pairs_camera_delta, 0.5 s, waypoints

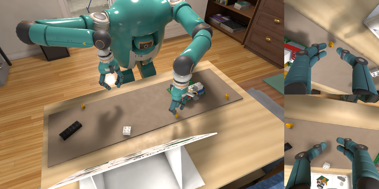R -138 -43 827, 7 71 70, 85 -40 33, 26, tips 0 -22 145, 12 21 147, -12 21 147. L 156 65 773, 5 71 70, -63 57 -53, 25, tips 0 22 146, 12 -21 147, -12 -21 146. Base. Camera 1436, -5 -71 -70

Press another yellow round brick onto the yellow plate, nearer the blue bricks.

R: position x=-156 y=+64 z=+1 rotation rx=-0.3 ry=+2.3 rz=+2.7 grip=+1 thumb thumb_x=+0 thumb_y=+1 thumb_z=+0 index index_x=+0 index_y=+0 index_z=+0 middle middle_x=+0 middle_y=+1 middle_z=+0 | L: position x=+0 y=+0 z=+0 rotation rx=-0.1 ry=+0.0 rz=+0.0 grip=+1 thumb thumb_x=+0 thumb_y=+0 thumb_z=+0 index index_x=+0 index_y=+0 index_z=+0 middle middle_x=+0 middle_y=+1 middle_z=+0 | base forward=+0 left=+0 turn_left=+0.0
